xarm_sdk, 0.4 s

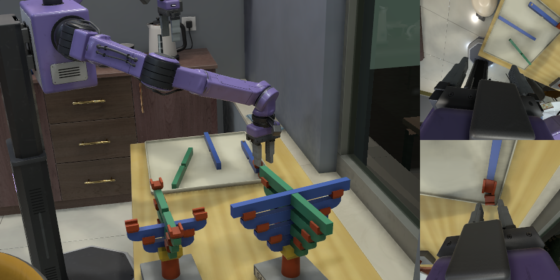R 549 -478 69, 0 0 -100, 99 11 0, 35. L 421 -54 402, 0 0 -100, 0 -100 0, 94. Base. Camera -190 -1789 772, 36 85 -39, 91 -41 -4
right.set_servo_cartesian([548.9, -477.9, 68.5, 179.9, 0.0, 96.6])
right.set_gripper_position(314)
left.set_servo_cartesian([421.0, -53.7, 402.1, 180.0, 0.0, 0.1])
left.set_gripper_position(850)
base.move(0.0, 0.0, 0.0)

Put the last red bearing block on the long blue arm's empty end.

right.set_servo_cartesian([548.9, -482.7, 56.0, 179.9, -0.1, 88.2])
left.set_servo_cartesian([420.9, -53.8, 402.1, 180.0, -0.1, 0.1])
